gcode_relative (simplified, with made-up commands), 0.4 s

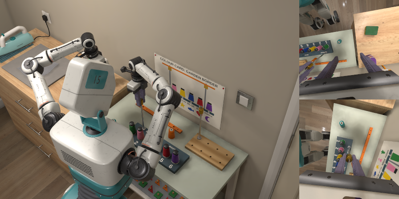R 462 63 250, 0 0 -100, 100 -7 0, 24. L 441 311 328, 9 -1 -100, 14 99 0, 90. Base. Camera -547 -761 1554, 57 43 -70, 56 -83 -6

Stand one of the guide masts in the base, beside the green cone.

T1 G91 G1 X0.3 Y0.1 Z0.8 A0.0 B0.0 C-0.4 S35.8
